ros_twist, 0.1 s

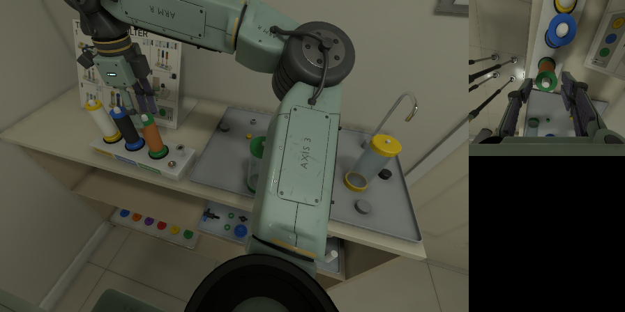R 543 360 1024, 0 0 -100, 98 20 0, 52. Base. Head 18 49. Camera 230 24 1326, 62 20 -75, 31 -95 0

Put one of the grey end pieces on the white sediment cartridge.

twist: {linear: {x: 0.088, y: -0.058, z: 0.084}, angular: {x: 0.01, y: -0.02, z: -0.17}}
gripper: {position: 0.052}
cmd_vel: {linear: {x: 0.000, y: 0.000}, angular: {z: 0.00}}
head: {pan: 0.00, tilt: 0.00}
